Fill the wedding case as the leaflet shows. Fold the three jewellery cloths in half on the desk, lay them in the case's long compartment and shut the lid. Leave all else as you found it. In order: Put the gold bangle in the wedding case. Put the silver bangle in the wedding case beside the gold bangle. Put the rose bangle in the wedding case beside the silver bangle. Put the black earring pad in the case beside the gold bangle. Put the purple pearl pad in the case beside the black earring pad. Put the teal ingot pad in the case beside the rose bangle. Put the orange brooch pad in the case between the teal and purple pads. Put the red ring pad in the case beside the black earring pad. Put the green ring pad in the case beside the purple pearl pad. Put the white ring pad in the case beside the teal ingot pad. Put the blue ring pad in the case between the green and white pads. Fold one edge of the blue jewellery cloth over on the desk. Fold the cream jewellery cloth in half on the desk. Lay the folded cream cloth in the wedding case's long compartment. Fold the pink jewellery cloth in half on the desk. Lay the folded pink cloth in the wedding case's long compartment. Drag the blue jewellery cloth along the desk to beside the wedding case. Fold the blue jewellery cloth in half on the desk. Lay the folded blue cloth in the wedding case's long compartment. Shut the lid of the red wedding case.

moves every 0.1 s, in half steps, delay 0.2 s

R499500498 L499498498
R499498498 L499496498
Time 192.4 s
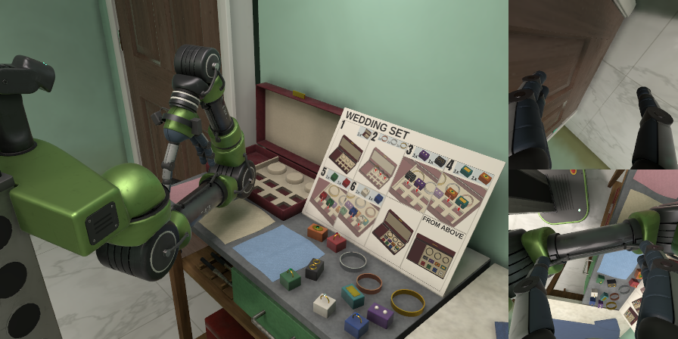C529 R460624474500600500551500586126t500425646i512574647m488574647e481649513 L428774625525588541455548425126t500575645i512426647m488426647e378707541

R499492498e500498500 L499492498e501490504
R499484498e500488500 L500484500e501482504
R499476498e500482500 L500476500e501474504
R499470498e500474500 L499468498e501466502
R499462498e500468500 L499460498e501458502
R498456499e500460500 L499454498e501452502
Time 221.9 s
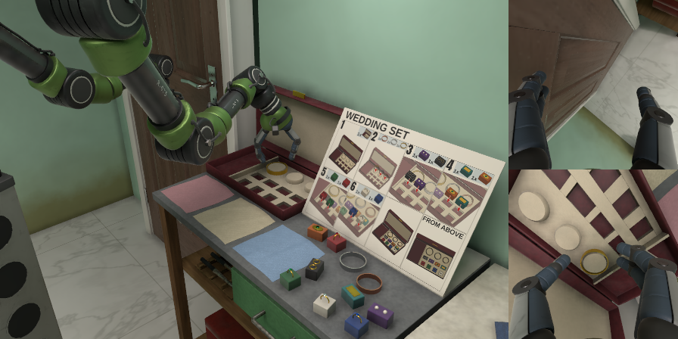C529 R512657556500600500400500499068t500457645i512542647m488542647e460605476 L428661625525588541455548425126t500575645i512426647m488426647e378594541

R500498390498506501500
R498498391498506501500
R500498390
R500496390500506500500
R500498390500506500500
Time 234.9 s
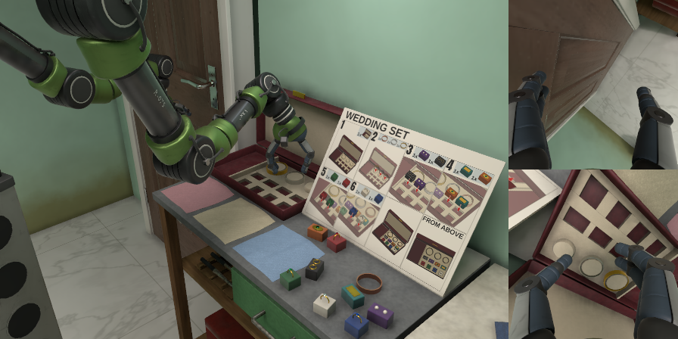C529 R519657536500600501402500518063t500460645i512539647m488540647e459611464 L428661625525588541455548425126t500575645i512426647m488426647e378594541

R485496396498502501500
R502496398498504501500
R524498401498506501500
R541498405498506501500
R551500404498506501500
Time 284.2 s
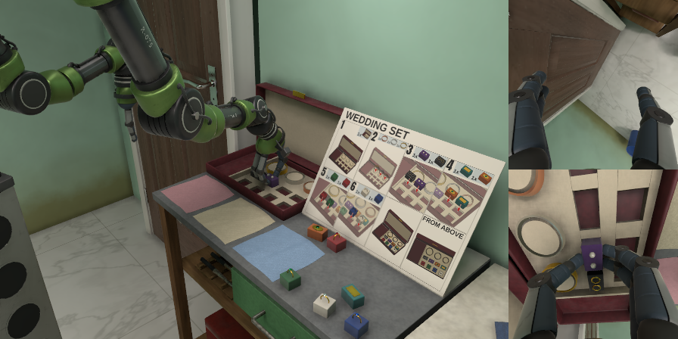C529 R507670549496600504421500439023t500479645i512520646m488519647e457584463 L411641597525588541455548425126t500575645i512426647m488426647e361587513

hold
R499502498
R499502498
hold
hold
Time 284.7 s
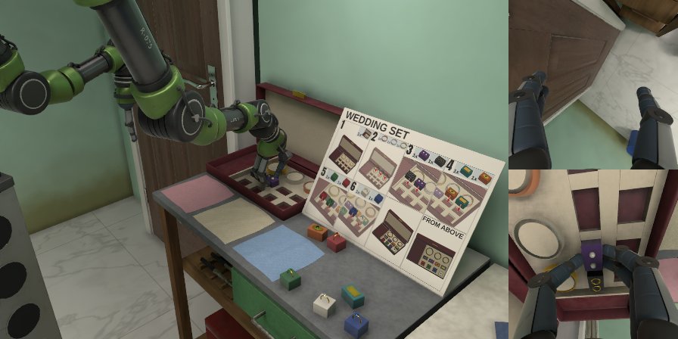C529 R507671548494599508421500439023t500479645i512520646m488519647e457585462 L411641597525588541455548425126t500575645i512426647m488426647e361587513

hold
Rt500505499i500495499m500494498
Rt500501500i500499500m500499500
Rt500499500i500501500m500501500
Rt500498500i500503500m500503500
Rt500497500i500504500m500503500
Ri500503500
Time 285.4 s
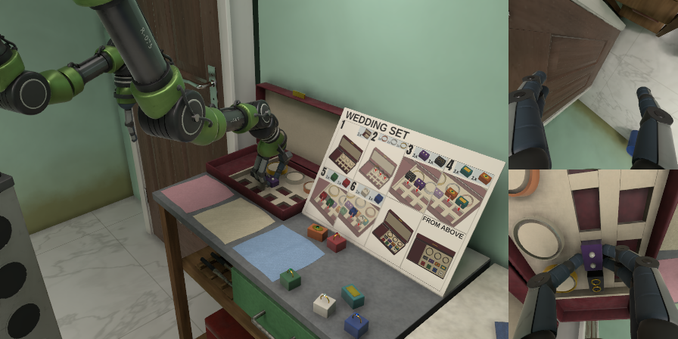C529 R507671548494599508421500439026t500478645i512520646m488520647e457584462 L411641597525588541455548425126t500575645i512426647m488426647e361587513

Rt500499500
hold
Ri500501500
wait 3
R499494498
R499486498498500499500
R498474499m500502500
R498464499495500495500
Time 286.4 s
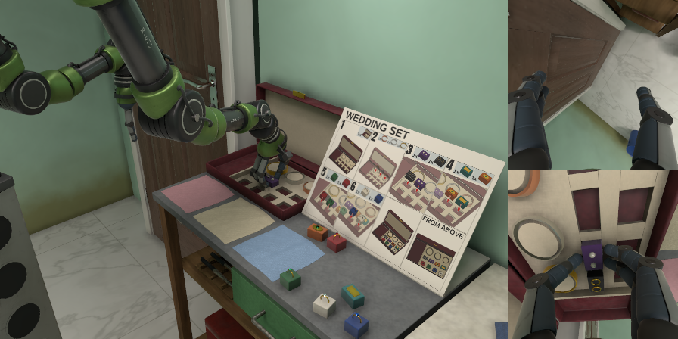C529 R507671548494599508421500439031t500475645i512524646m488523647e457584462 L411641597525588541455548425126t500575645i512426647m488426647e361587513

R497452497492500494500t500499500
R498444494490502492500
R502446483490510492500i500501500
R504456468493520496500
R509472448495532497500
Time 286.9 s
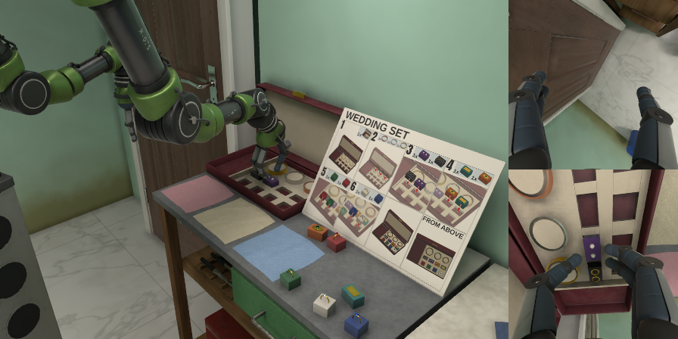C529 R507663548498600504421500439033t500474645i512524646m488525647e456585461 L411641597525588541455548425126t500575645i512426647m488426647e361587513

R511486433498540499500
R513496424498546501500
R513498422500548500500
R513498422500548500500
R513498422498546501500
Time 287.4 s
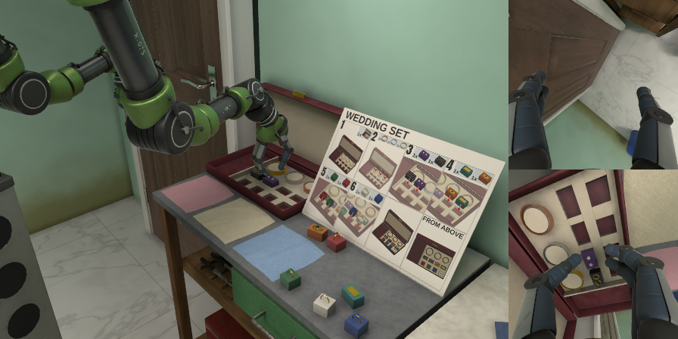C529 R509657537500600500409500460034t500474645i512525646m488525647e452588454 L411641597525588541455548425126t500575645i512426647m488426647e361587513

R513496424498546501500
R515498424498546501500
R515498422499548498500
R513498422499548498500
R512498420498548501500
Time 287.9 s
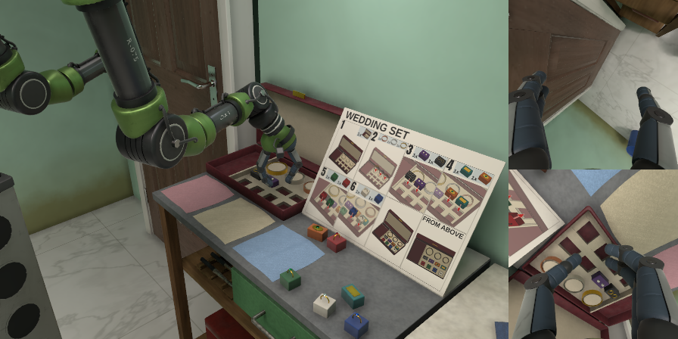C529 R512657520499600500400500495034t500474645i512525646m488525647e449590446 L411641597525588541455548425126t500575645i512426647m488426647e361587513

R513498424498546501500
R516498426498546501500
R517500430500546500500
R519502431500548500500
R522504432500548500500
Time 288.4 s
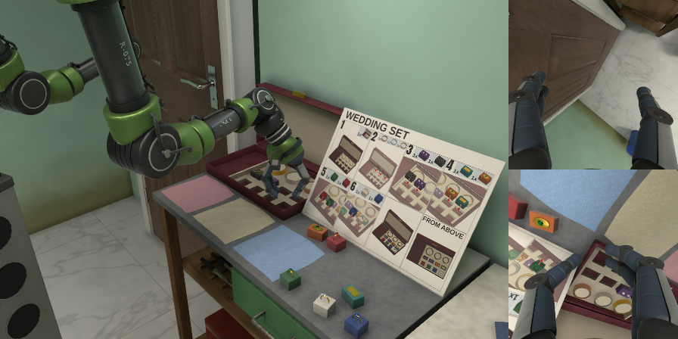C529 R515657503500600500405500531034t500474645i512525646m488525647e447591440 L411641597525588541455548425126t500575645i512426647m488426647e361587513

R525504436500546500500
R525504436501546502500
R523504436501546502500
R523504436502548501500
R523504436502548499500
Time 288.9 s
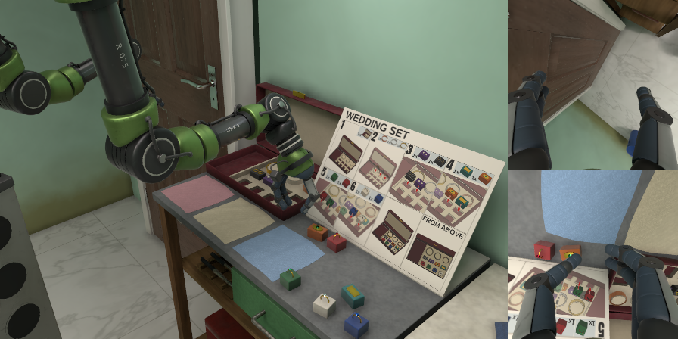C529 R521658489499600501422499563034t500474645i512525646m488525647e447591437 L411641597525588541455548425126t500575645i512426647m488426647e361587513

R523504436500548500500
R523504436500546500500
R523504438500546500500
R523504436501546502500
R523504436501546502500
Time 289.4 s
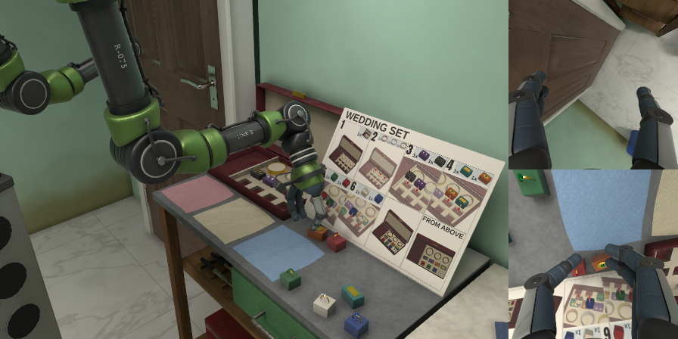C529 R526659475500600503450497587034t500474645i512525646m488525647e449591436 L411641597525588541455548425126t500575645i512426647m488426647e361587513

R523504436501546502500
R523504436500548500500
R523504436502548499500
R523502436502548499500
R521504439501546502500
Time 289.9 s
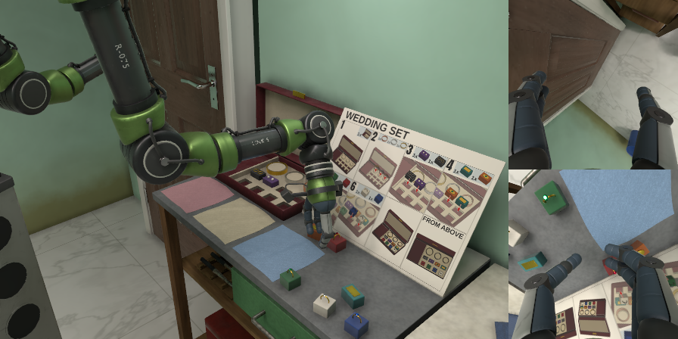C529 R531660461500600504484496599034t500474645i512525646m488525647e453591436 L411641597525588541455548425126t500575645i512426647m488426647e361587513

R522504443501546502500
R520504449500546500500
R516504457501546498500
R513504463501548498500
R512504466501548498500
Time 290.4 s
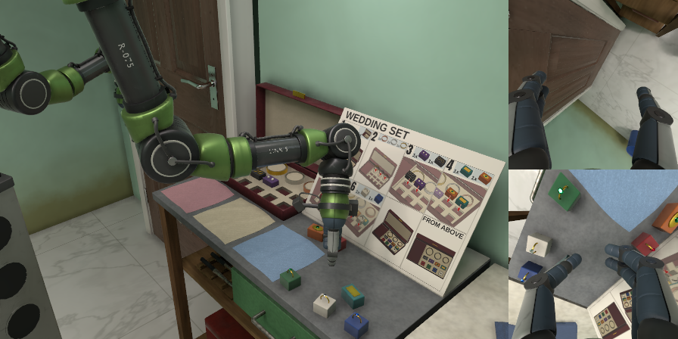C529 R536661449501600505516495599034t500474645i512525646m488525647e458590436 L411641597525588541455548425126t500575645i512426647m488426647e361587513

R510504468502546499500
R513504470502546499500
R513504470502546499500
R511504470501548498500
R511504470501548498500
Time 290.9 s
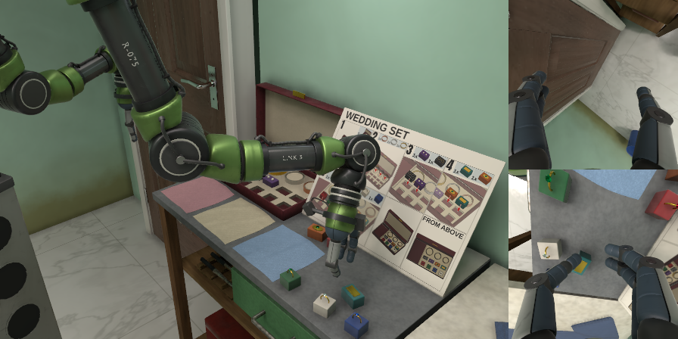C529 R540663440504600506553493584034t500474645i512525646m488525647e464589434 L411641597524588541455548425126t500575645i512426647m488426647e361587513

R511504470501546498500
R511504470502544499500
R511502472502542499500
R508504475502538499500
R507506480502532499500
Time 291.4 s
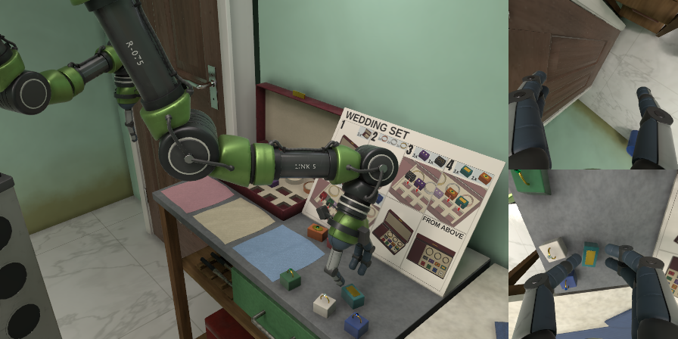C529 R543664434508600505579491560034t500474645i512525646m488525647e469587433 L411641597524588541455548425126t500575645i512426647m488426647e361587513

R505514488499520502500
R502518493496510507500
R499518498496502509500
R500512500496500507500
R498508501
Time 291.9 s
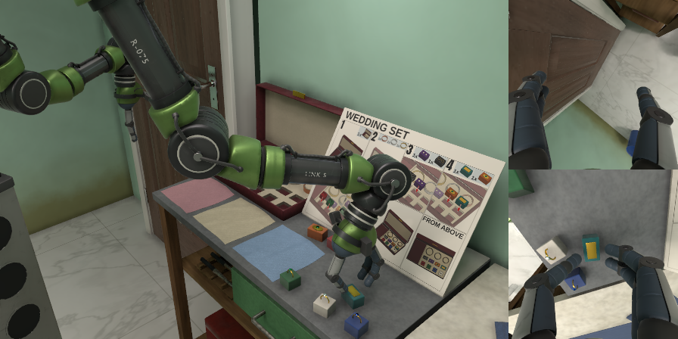C529 R545667430507600503591493542034t500474645i512525646m488525647e474586431 L411641597524588541455548425126t500575645i512426647m488426647e361587513

hold
hold
hold
R496500499501500502500
R498502499
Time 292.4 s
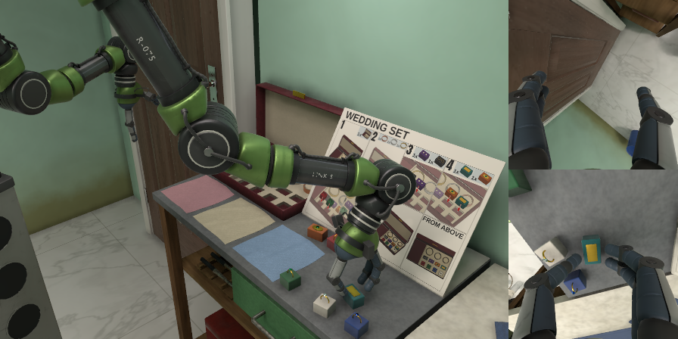C529 R545669430503600501591496542034t500474645i512525646m488525647e477584432 L411641597524588541455548425126t500575645i512426647m488426647e361587513

R498508501
R498512501499500502500
R498516501
R498514499499500502500
R496512499499500502500
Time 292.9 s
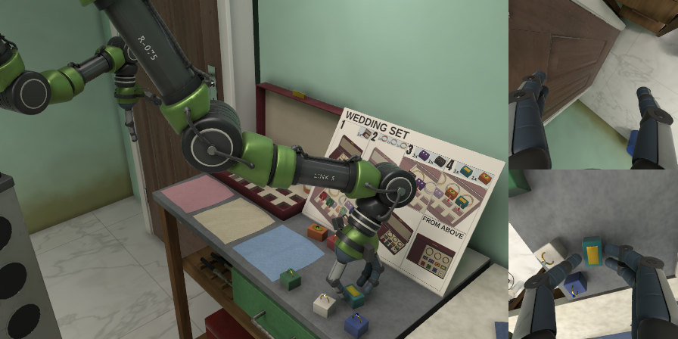C529 R545671430502600501591498542034t500474645i512525646m488525647e479583432 L411641597524588541455548425126t500575645i512426647m488426647e361587513

R496508499
hold
hold
hold
Rt500504500i500497500m500494499
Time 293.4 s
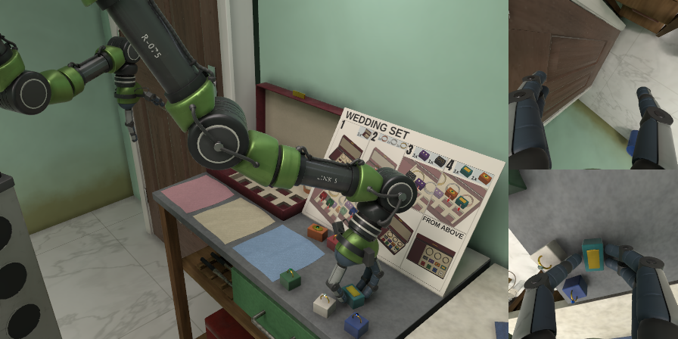C529 R545673430500600500591500542034t500474645i512525646m488525647e481582432 L411641597524588541455548425126t500575645i512426647m488426647e361587513

Rt500505500i500496500
Rm500494499
R498498501t500505500i500496500m500495500
Rt500499500i500496500m500501500
Rt500502499i500499500m500499499
Rt500506498i500498499m500496498
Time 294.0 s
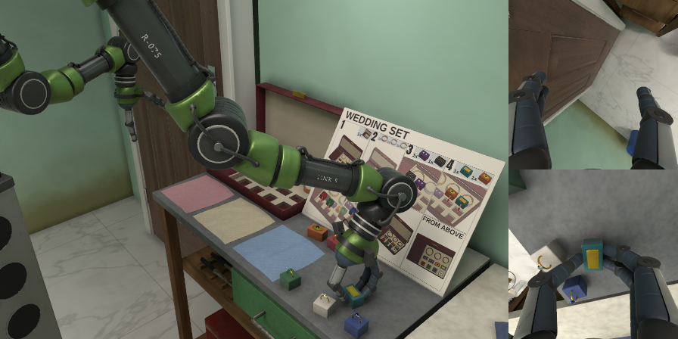C529 R545673430500600500591500542025t500478646i512521646m488520647e481582432 L411641597524588541455548425126t500575645i512426647m488426647e361587513

Rt500511497i500495499m500492498
Rt500511496i500493498m500492498
Ri500492498m500491498
Rt500510497
Rt500509497m500490497
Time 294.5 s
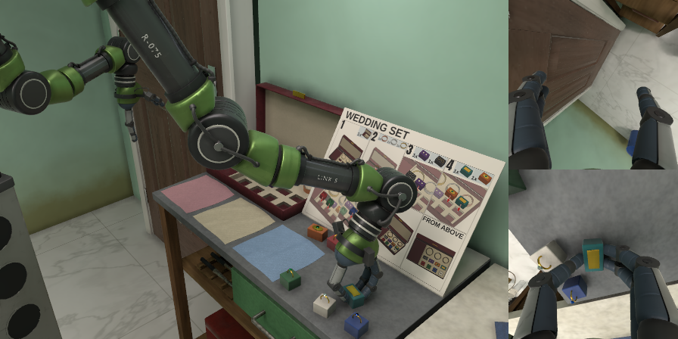C529 R545673430500600500591500542023t500480645i512521646m488520646e481582432 L411641597524588541455548425126t500575645i512426647m488426647e361587513

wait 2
R498494499
R498488499
R498478499501500498500
R498470501503498495500
R495466505504492493500
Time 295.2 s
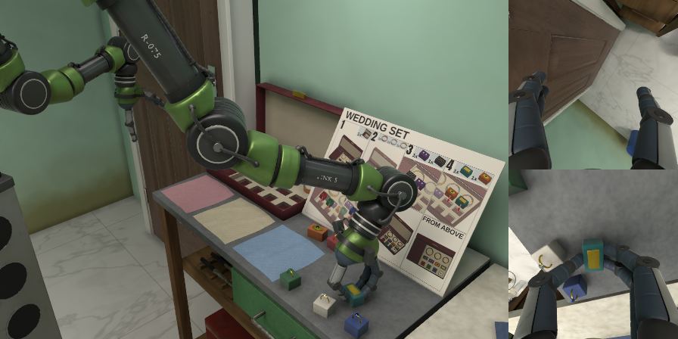C529 R545672430500600500591500542023t500480645i512521646m488520647e481582432 L411641597524588541455548425126t500575645i512426647m488426647e361587513

R496466509506486490500
R496466516506478490500
R497468519506470490500
R494476524502462493500
R491482529501458496500
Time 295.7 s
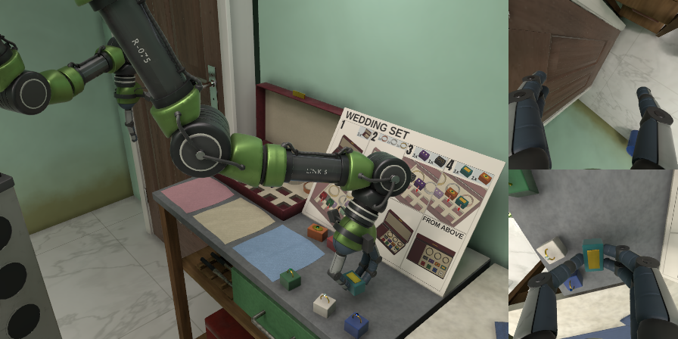C529 R545665432506600504586493550023t500480645i512521646m488520647e474586432 L411641597524588541455548425126t500575645i512426647m488426647e361587513

R487486530498456501500
R487488530496454501500
R485490529496454501500
R485490529498452501500
R485490531498452501500
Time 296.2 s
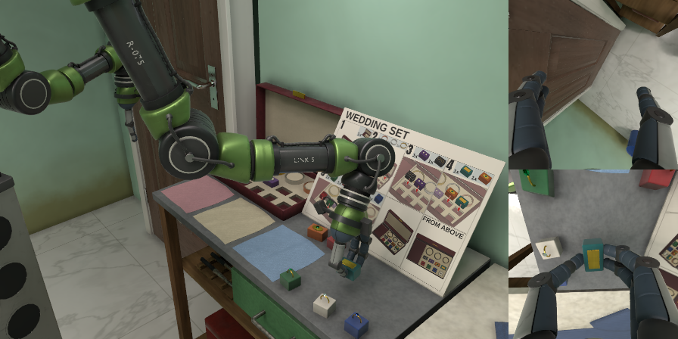C529 R543662439506600506565492576023t500480645i512521646m488520647e468588434 L411641597524588541455548425126t500575645i512426647m488426647e361587513

R485490531496452501500
R485490531496454501500
R485490531498454501500
R485490529498454501500
R483490529498452501500
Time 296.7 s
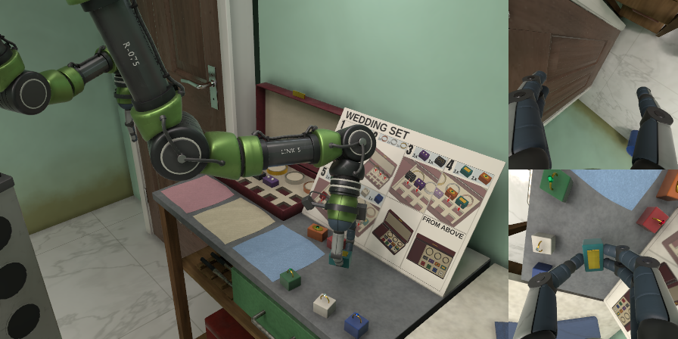C529 R540660446503600505534494594023t500480645i512521646m488520647e463589436 L411641597524588541455548425126t500575645i512426647m488426647e361587513

R485490531496452501500t500509498i500491497
R483492531496454501500
R482494536498454501500
R480494540500454500500
R476496543500452500500
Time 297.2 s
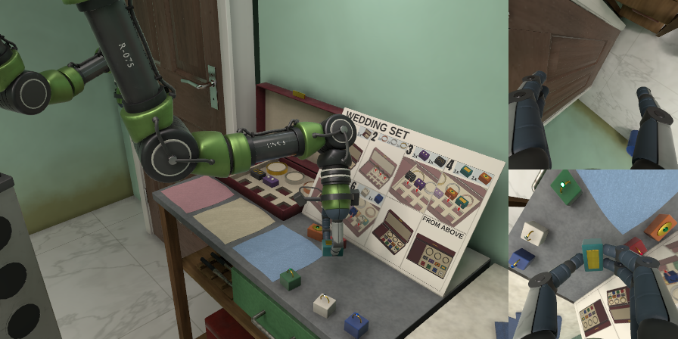C529 R537658453500600503498497600023t500479645i512520646m488519646e457590436 L411641597524588541455548425126t500575645i512426647m488426647e361587513

R475496546499452498500
R475496546499452498500
R473498546499454498500
R475498546500454500500
R475498546500454500500
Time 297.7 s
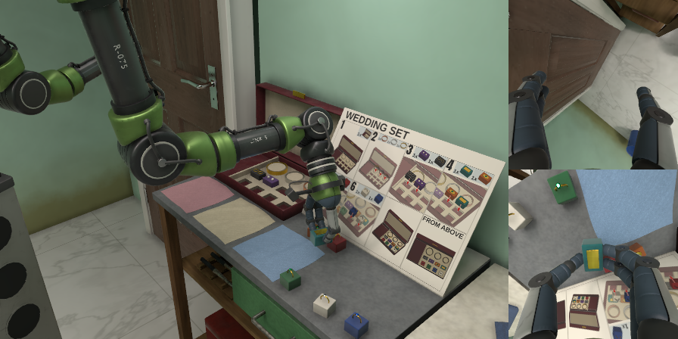C529 R532657463499600503462497593023t500479645i512520646m488519646e451591436 L411641597524588541455548425126t500575645i512426647m488426647e361587513

R475496546499452498500
R475496546499452498500
R475498546499452498500
R475498548502454499500
R475498548502454499500
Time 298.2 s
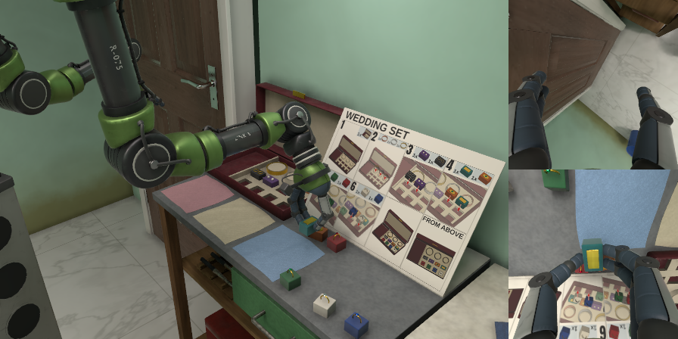C529 R527657473499600501432499573023t500479645i512520646m488519646e446592434 L411641597524588541455548425126t500575645i512426647m488426647e361587513

R475496546502454499500
R475496546499452498500
R475498546499452498500
R475498546500452500500
R475498546500454500500
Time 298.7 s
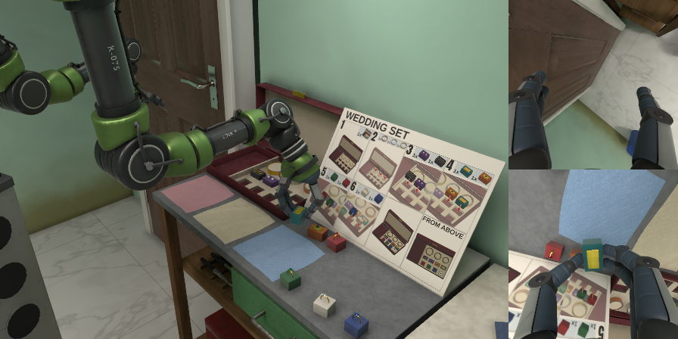C529 R521657484500600501410499544023t500479645i512520646m488519646e443592433 L411641597524588541455548425126t500575645i512426647m488426647e361587513

R475496546500454500500
R475498546502454499500
R477498547502452499500
R480498549499452498500
R488500551499452498500
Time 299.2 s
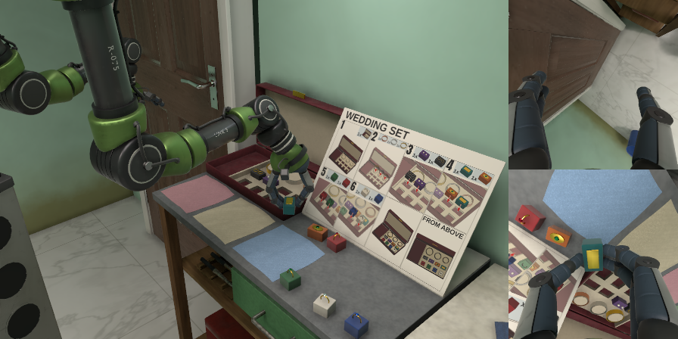C529 R516657495500600500400500509023t500479645i512520646m488519646e442592432 L411641597524588541455548425126t500575645i512426647m488426647e361587513

R495502553500454500500
R501504553502454499500
R504502557502454499500
R504504557502452499500
R506504556502452499500
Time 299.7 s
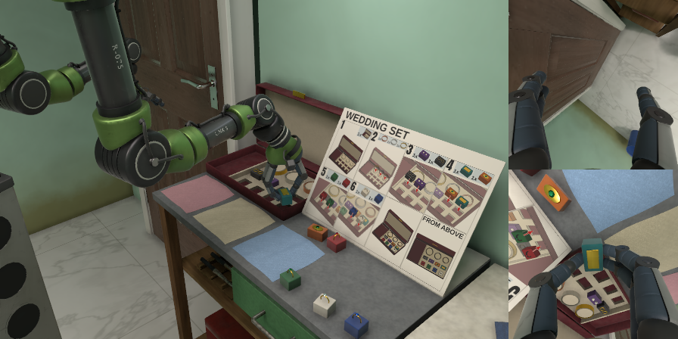C529 R515657507500600499404500473023t500479645i512520646m488519646e443592434 L411641597524588541455548425126t500575645i512426647m488426647e361587513

R508504556502454499500
R512506555500456500500
R526512551500468500500
R539518546
R542526535502494501500
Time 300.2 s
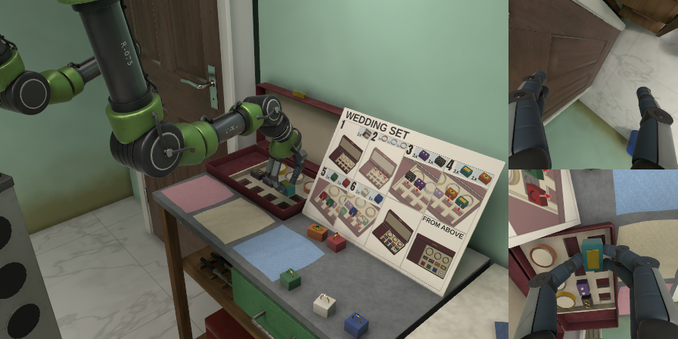C529 R517659519500600499419500441023t500479645i512520646m488519646e448591441 L411641597525588541455548425126t500575645i512426647m488426647e361587513

R538528525
R524532512
R513530503
R503524495
R501516496
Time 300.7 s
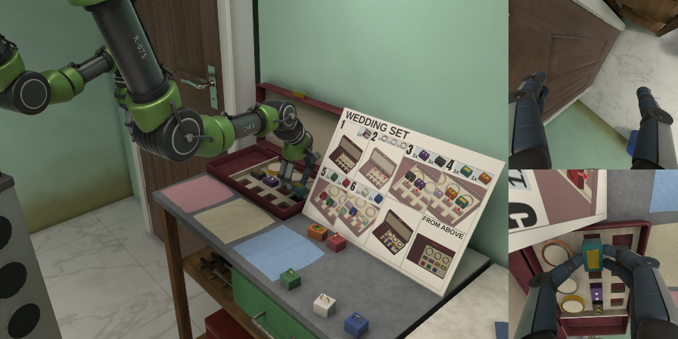C529 R525665526499600500422500437023t500479645i512520646m488519646e457588450 L411641597524588541455548425126t500575645i512426647m488426647e361587513

hold
hold
hold
hold
hold
R496498499
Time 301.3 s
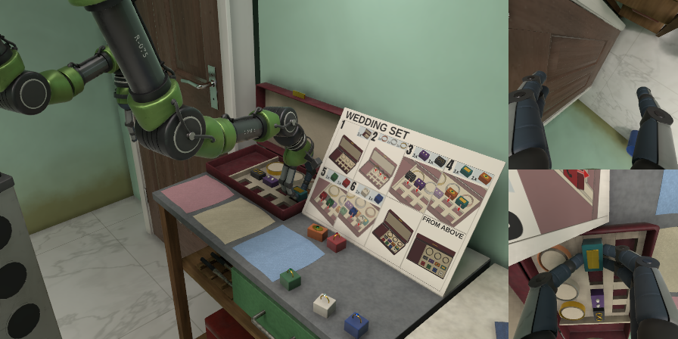C529 R525668526500600500422500437023t500479645i512520646m488519646e458588451 L411641597524588541455548425126t500575645i512426647m488426647e361587513

R496500501
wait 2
R499502498
R499504498
R499506498
R498504499
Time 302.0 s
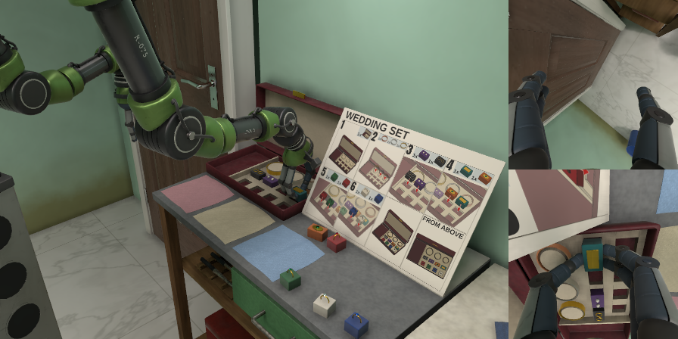C529 R525669526500600500422500437023t500479645i512520646m488519646e458588451 L411641597524588541455548425126t500575645i512426647m488426647e361587513

R498504499
R498506499
R499506498
R500504500
R499504498
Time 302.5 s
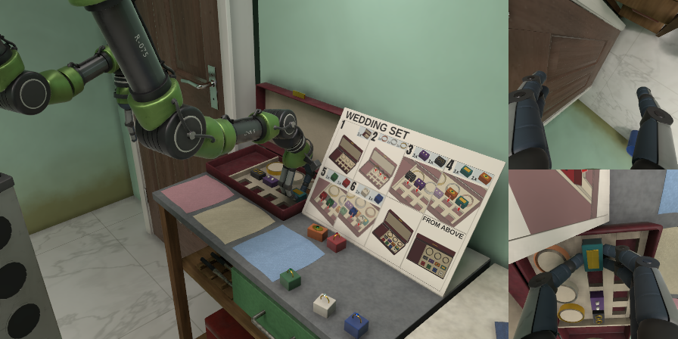C529 R525670526500600500422500437023t500479645i512520646m488519646e458588451 L411641597525588541455548425126t500575645i512426647m488426647e361587513

R498504499
hold
hold
hold
Rt500505499i500496499m500496499
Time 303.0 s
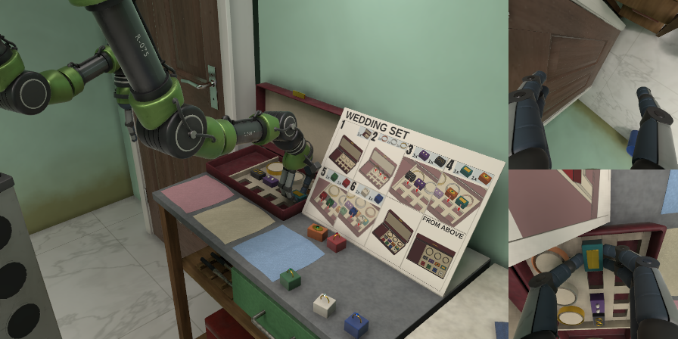C529 R525671526500600500422500437024t500479646i512520646m488520647e458587452 L411641597525588541455548425126t500575645i512426647m488426647e361587513

Rt500501500i500499500m500499500
Rt500498500i500502500m500502500
Rt500497500i500503500m500503500
Rt500496500i500504500m500504500
Ri500503500m500503500
Rt500497500i500500499
Ri500499500
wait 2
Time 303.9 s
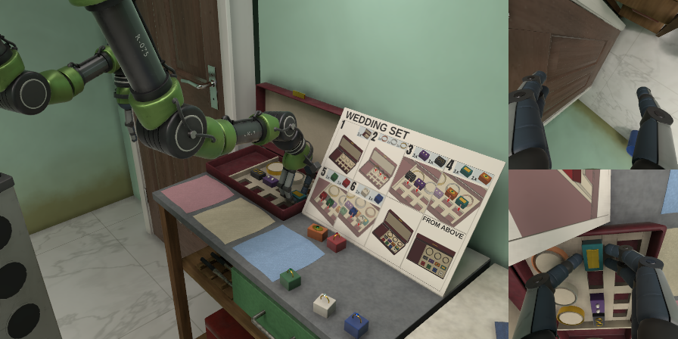C529 R525671526500600500422500437032t500475646i512524646m488524647e458587452 L411641597525588541455548425126t500575645i512426647m488426647e361587513

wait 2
R499494498
R499488498
R498476501
R498466501i500501500
R496456499
R493450496500502500500m500501500
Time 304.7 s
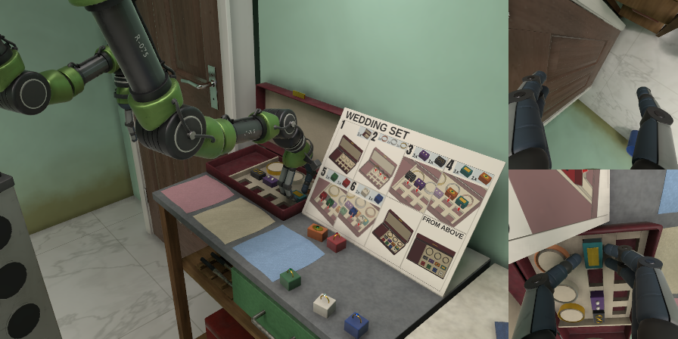C529 R525669526500600500422500437033t500474646i512524646m488524647e458588451 L411641597524588541455548425126t500575645i512426647m488426647e361587513

R486454487500510500500
R482462478500522500500
R473476466500534500500
R468486457498542501500
R463492452498544501500
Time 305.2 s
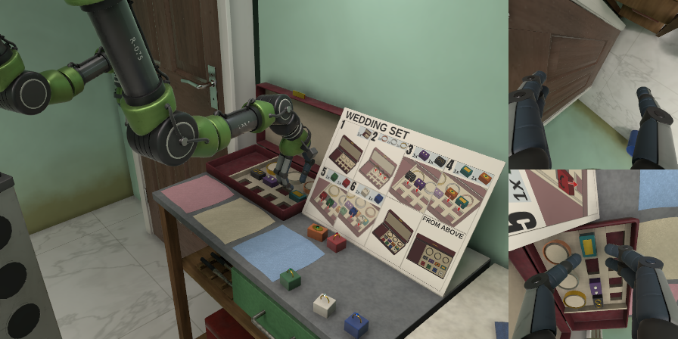C529 R522660524500600501417500444034t500474646i512525646m488525647e454589448 L411641597524588541455548425126t500575645i512426647m488426647e361587513

R462494450500546500500
R462496448500546500500
R464496449500546500500
R469496454498546501500
R477496459498546501500
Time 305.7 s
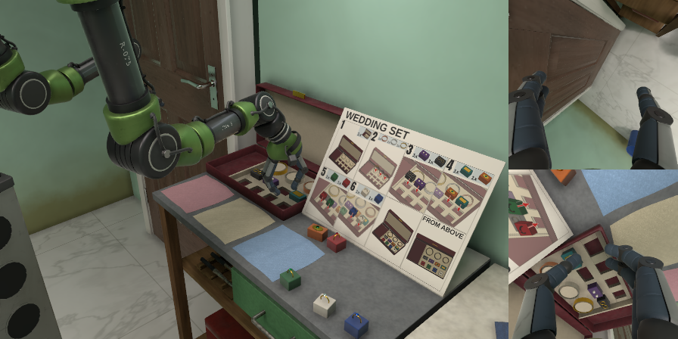C529 R514658513500600501403500475034t500474646i512525646m488525647e447591440 L411641597525588541455548425126t500575645i512426647m488426647e361587513

R488498464498546501500
R498500469500546500500
R504500474501546502500
R506500476501546502500
R506500476501544502500
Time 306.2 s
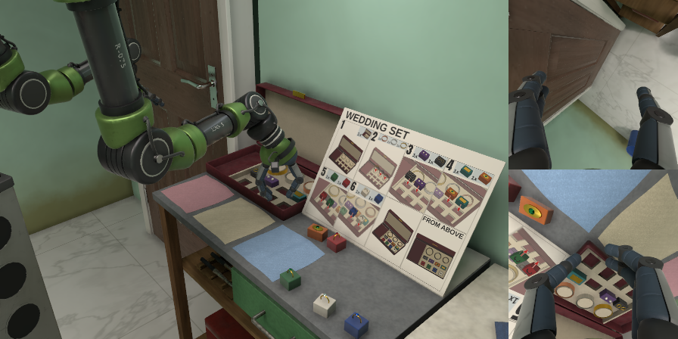C529 R511658505500600500401500511034t500474646i512525646m488525647e444592436 L411641597525588541455548425126t500575645i512426647m488426647e361587513

R506500474500544500500
R506500474501546502500
R506500474501546502500
R506500476501546502500
R506500476500546500500
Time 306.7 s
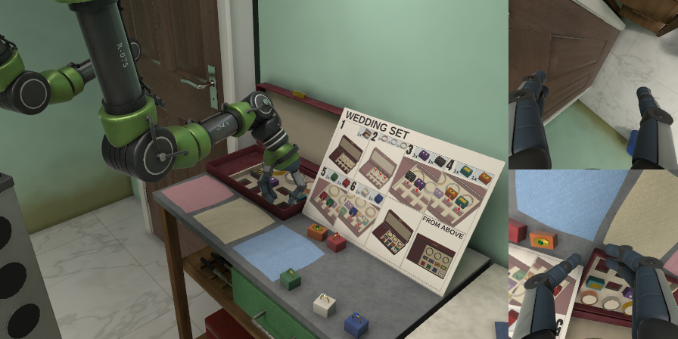C529 R513658500499600502410498544034t500474646i512525646m488525647e445592438 L411641597525588541455548425126t500575645i512426647m488426647e361587513

R506500476500546500500
R506500474499546502500
R506500474499546502500
R506500476501546502500
R506500476501544502500
